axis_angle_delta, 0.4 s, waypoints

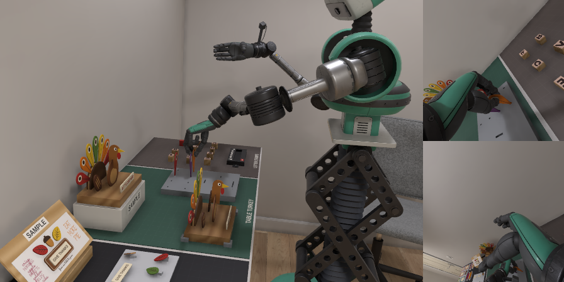R 471 -200 458, 16 99 -1, 99 -16 -5, 96, tips 15 -12 123, 21 106 124, 4 106 125, -13 107 122, -28 104 102. L 538 47 93, 8 19 -98, -99 -4 -9, 0, tips 15 -40 124, 24 -53 126, 6 -54 125, -10 -41 58, -21 -40 52. Base. Camera 202 1407 589, 19 -93 -30, -98 -21 5

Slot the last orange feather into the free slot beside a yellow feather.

right position: 0.0 0.0 0.0
left position: 0.0 -0.1 3.0; rotation: 0.92 0.40 0.00 1.1; thumb: 0.2 -1.7 -0.7; index: -0.2 0.8 -0.3; middle: -0.1 0.8 -0.4; ring: 0.0 -0.2 -0.2; little: 0.0 -0.1 -0.1
base: 0.0 0.0 0.0
